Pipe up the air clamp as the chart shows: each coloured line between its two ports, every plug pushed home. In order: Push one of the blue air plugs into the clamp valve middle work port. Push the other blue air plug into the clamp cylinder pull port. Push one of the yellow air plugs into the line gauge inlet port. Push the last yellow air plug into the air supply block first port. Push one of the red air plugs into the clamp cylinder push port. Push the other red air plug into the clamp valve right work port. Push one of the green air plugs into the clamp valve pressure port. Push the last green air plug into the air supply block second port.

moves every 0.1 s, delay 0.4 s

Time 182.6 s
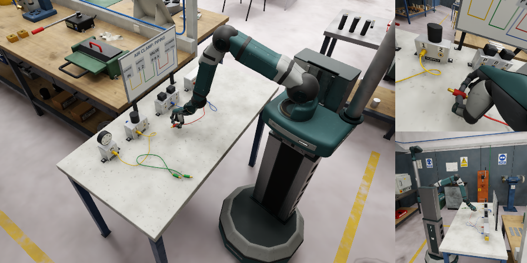C547 R473759511473590466456520588001t518534606i519556608m506544563e529624491

R526515558481545495500
R519522557484540495500
R509526554488534496500
R498523542492522497500
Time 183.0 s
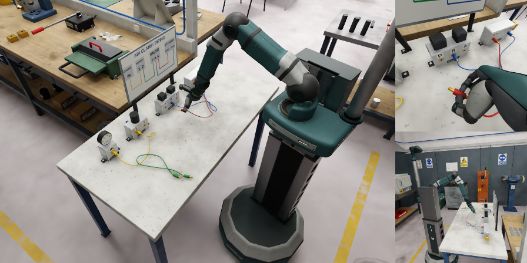C547 R483756533454580462518550585001t518534606i519556607m506545562e537622502

R491518528496510498500
R493510514499503500500
hold
Rt502517489i504483489
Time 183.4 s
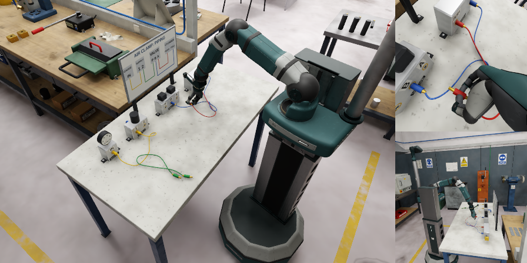C547 R486765554443577473556561556001t518535606i519556607m506545562e539636512

Rt501513492i503486492m500500499
R500500500500500500500t501509495i502490495
R499500501t500507496i502492496
R492501506i502491495
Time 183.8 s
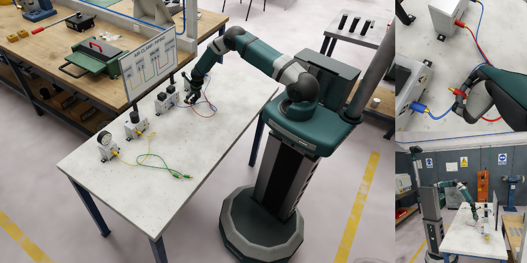C547 R485768558442577474558561554001t519535606i519556607m506545562e539641514

R485502511m500500501
R484503512t500509495i501490494
R486502510
R492500506t501511494i502488493
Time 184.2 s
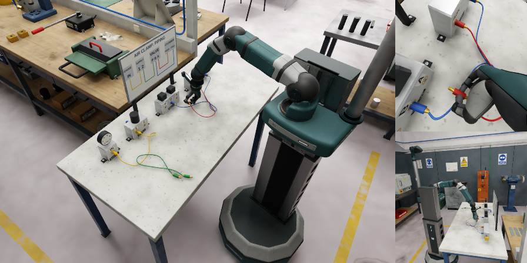C547 R483768559442577474558561554002t519534606i519557608m506545562e538642514

Rt501508496i502491495
Rt500508496
hold
hold
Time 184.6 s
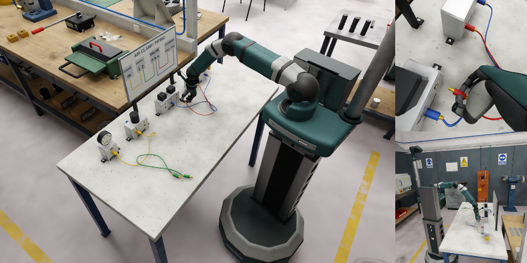C547 R478769563442577474558561554002t518534606i518557608m506545562e537648514

R497500502502497502500
R495499503505494503500
R495500503505493503500
R496500503504494502500
